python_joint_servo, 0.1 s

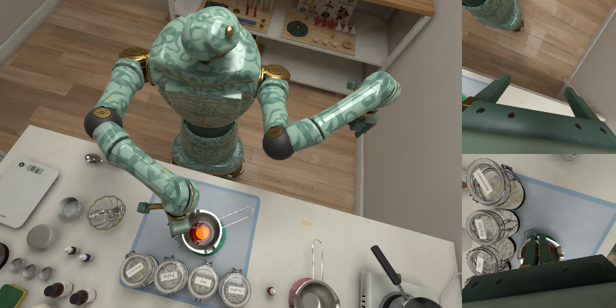R joints 127 4 -99 64 -122 113 90, 655 -32 141, 17 -15 -97, -92 -37 -10, 5. L joints 125 -5 59 120 5 141 1, 318 473 240, 0 0 -100, 0 100 0, 110. Torso joints 124. Base. Camera 781 82 913, -45 4 -89, -8 99 9
right.servo_j([2.222, 0.065, -1.729, 1.115, -2.122, 1.978, 1.567])
right.gripper.move(0.005)
left.servo_j([2.177, -0.092, 1.023, 2.096, 0.092, 2.460, 0.023])
left.gripper.move(0.110)
torso.move(0.124)
base.move(0.000, 0.000, 0.000)

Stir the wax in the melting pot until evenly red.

right.servo_j([2.208, 0.018, -1.758, 0.936, -2.109, 1.966, 1.440])
right.gripper.move(0.000)
left.servo_j([2.176, -0.091, 1.023, 2.096, 0.094, 2.460, 0.022])
